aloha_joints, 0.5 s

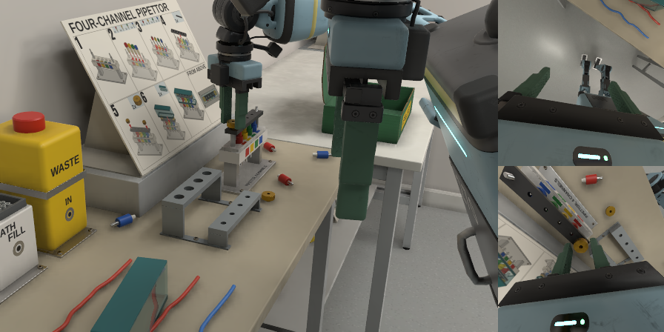R joints 142 72 -113 102 -82 91 -16, 463 -441 145, -1 -1 -100, -71 70 0, 34. L joints 7 129 60 129 -40 90 -114, 291 222 326, 0 0 -100, 0 -100 0, 110. Torso joints 416. Base. Camera 330 660 502, 8 -92 -38, -99 -10 4
[0.125, 2.249, 1.051, 2.252, -0.699, 1.570, -1.989, 1.00, 2.480, 1.260, -1.968, 1.788, -1.432, 1.595, -0.287, 0.31, 0.416, 0.000, 0.000, 0.000]

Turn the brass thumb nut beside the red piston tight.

[0.129, 2.249, 1.053, 2.249, -0.696, 1.574, -1.990, 1.00, 2.490, 1.258, -1.973, 1.785, -1.428, 1.597, -1.405, 0.31, 0.414, 0.000, 0.000, 0.000]
